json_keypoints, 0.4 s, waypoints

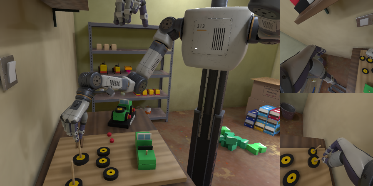R 648 -300 985, 4 1 -100, 98 20 4, 0, tips 15 36 124, 17 54 126, 6 43 67, -10 40 59, -21 40 54. L 620 -81 1386, 0 0 -100, -100 0 0, 96, tips 15 12 123, 21 -106 124, 4 -106 125, -13 -107 122, -28 -104 102. Base. Camera 1033 210 1351, -80 -51 -30, -55 84 3
{"right": {"points": [643.5, -301.3, 1105.3, 638.5, -302.5, 985.0, 658.0, -298.5, 985.8], "thumb": [15.3, 36.4, 124.0], "index": [17.0, 54.1, 125.8], "middle": [6.4, 43.5, 67.0], "ring": [-9.6, 40.2, 59.2], "little": [-21.1, 39.6, 54.1]}, "left": {"points": [619.9, -80.9, 1506.3, 561.7, -81.0, 1386.4, 677.7, -80.9, 1386.2], "thumb": [15.1, 12.0, 123.1], "index": [21.1, -105.7, 124.2], "middle": [4.0, -106.2, 125.3], "ring": [-12.5, -106.9, 121.6], "little": [-28.1, -104.4, 102.2]}, "base": [0.0, 0.0, 0.000]}

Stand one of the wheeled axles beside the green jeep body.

{"right": {"points": [565.0, -232.4, 1132.5, 559.6, -234.2, 1012.2, 578.4, -227.4, 1012.9], "thumb": [16.9, 46.6, 120.7], "index": [18.6, 42.7, 121.8], "middle": [6.4, 43.5, 64.0], "ring": [-9.6, 40.7, 57.4], "little": [-21.1, 40.6, 52.1]}, "left": {"points": [620.1, -80.4, 1506.3, 562.0, -80.4, 1386.3, 678.0, -80.3, 1386.2]}}
